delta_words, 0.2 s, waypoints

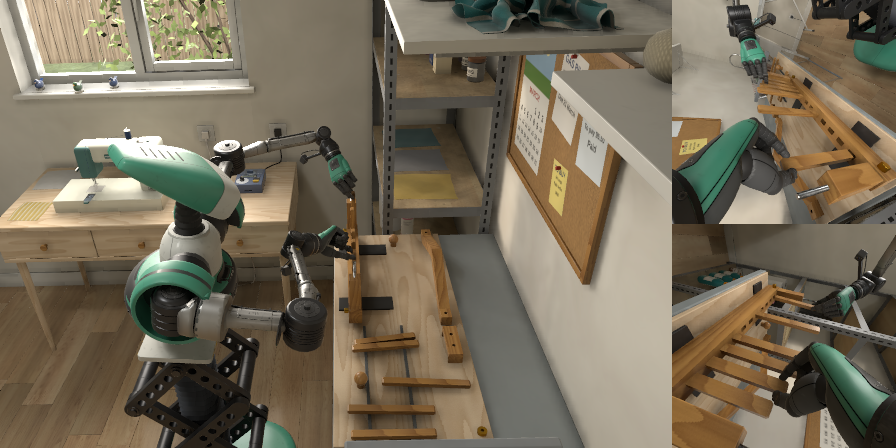R 16 982 1431, 87 49 2, -2 -1 100, 6, tips 15 32 125, 15 62 126, 7 44 67, -10 41 60, -21 40 54. L 23 955 1753, 55 83 -2, 3 0 100, 8, tips 16 -29 125, 16 -60 126, 6 -43 68, -10 -41 60, -21 -40 55. Base. Camera 1185, -2 52 85, 100 3 0

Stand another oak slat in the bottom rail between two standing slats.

R down 1 tipaway 0 close 6t501508498i501492498m500500500r500500500l500500500 L left 1 down 1 away 1 tipaway 0 close 8t501493499i501506499m500500500r500500500l500500500 B500500500
